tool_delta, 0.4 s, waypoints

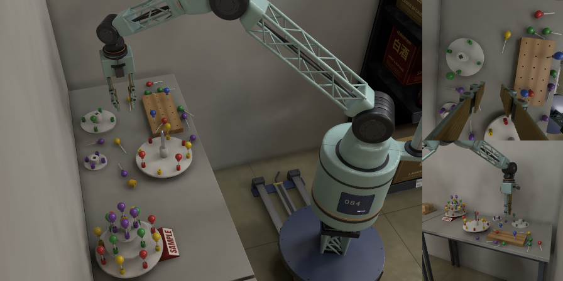R -345 1257 1528, 2 100 -1, 96 -2 26, 44. Base. Camera 1397, 0 69 72, 100 0 0

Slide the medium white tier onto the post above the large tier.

R573380550502502498500 B500500500
